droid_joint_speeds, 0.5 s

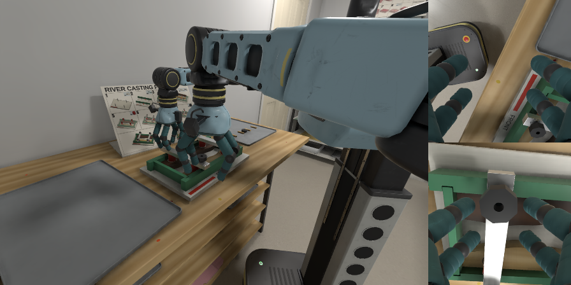R joints 89 8 -92 59 90 -87 167, 560 -25 101, 0 0 -100, -44 -90 0, 43, tips 18 -30 131, 19 29 131, -19 28 131, -19 -28 131. L joints 96 67 -88 124 -84 95 45, 394 238 171, 0 0 -100, 98 -22 0, 56, tips 19 36 131, 19 -36 131, -19 -36 131, -19 36 131. Torso joints 708. Base. Camera 351 587 376, 8 -92 -39, -99 -10 4

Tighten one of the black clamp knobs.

[-0.02, 0.05, 0.03, -0.01, -0.02, 0.00, -1.41, 0.62, 0.000, 0.000, 0.000, 0.000, 0.000, 0.000, 0.000, 0.000, 0.000, 0.000, 0.000, 0.000, -0.01, 0.00, 0.00, 0.00, -0.01, -0.01, 0.00, 0.50, 0.000, 0.000, 0.000, 0.000, 0.000, 0.000, 0.000, 0.000, 0.000, 0.000, 0.000, 0.000, 0.003, 0.000, 0.000, 0.000]
